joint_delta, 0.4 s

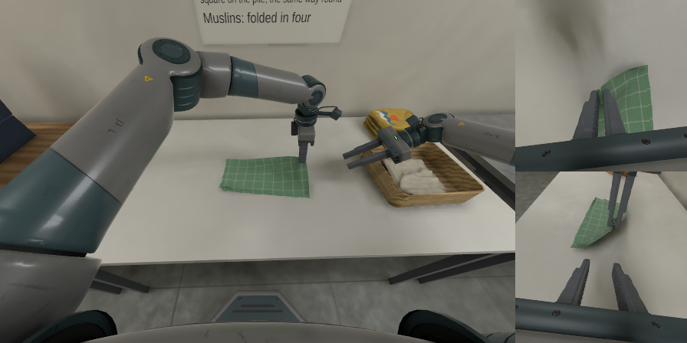R joints 87 67 -103 85 -31 66 -93, 593 -340 109, 1 83 -56, 100 -1 0, 41. L joints 102 -7 -111 71 111 -66 -24, 618 -174 97, 0 -12 -99, -99 11 -2, 10. Torso joints 654. Base. Head 0 49. Camera 134 -3 576, 66 0 -75, 0 -100 0

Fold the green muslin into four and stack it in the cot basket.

R454495512512542471460500 L535589545616516575539491 B500500500 E500499
